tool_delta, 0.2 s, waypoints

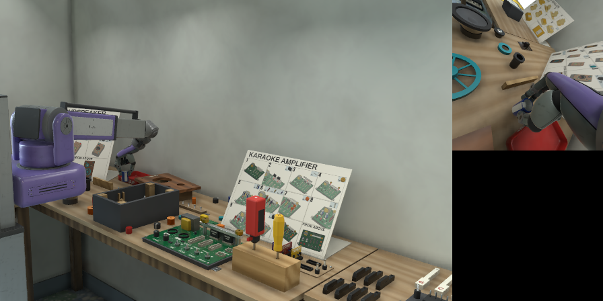R -443 577 2207, 1 100 0, -99 0 14, 22, tips 15 27 122, 24 63 123, 6 64 122, -8 29 71, -17 30 62. Base. Camera 646, 1 21 98, 100 -3 0

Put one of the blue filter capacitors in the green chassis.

R518479455500500509485t502518495i498489498m500490497r500499496l501500497 B500500500
